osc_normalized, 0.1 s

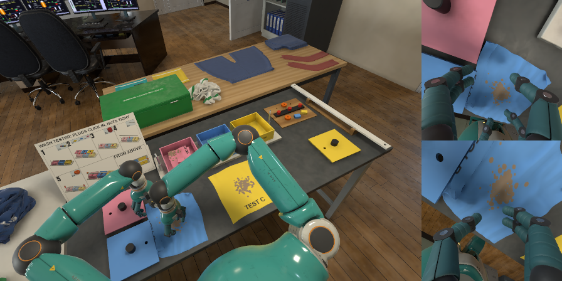R 379 106 58, -1 0 -100, 71 -70 -1, 36, tips 0 -27 145, 12 26 146, -12 26 146. L 500 174 69, 0 0 -100, 31 -95 0, 64, tips 0 41 145, 12 -40 147, -12 -40 147. Base. Camera -13 68 850, 66 -24 -71, -42 -90 -9

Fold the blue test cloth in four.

[0.021, -0.041, 0.001, 0.001, 0.000, 0.086, 0.57, 0.000, 0.000, 0.000, 0.000, 0.000, 0.000, 0.000, 0.000, 0.000, -0.014, 0.002, 0.007, 0.002, 0.005, 0.063, -0.10, 0.000, 0.010, 0.000, 0.000, -0.009, 0.000, 0.000, 0.000, 0.000, 0.000, 0.000, 0.000]
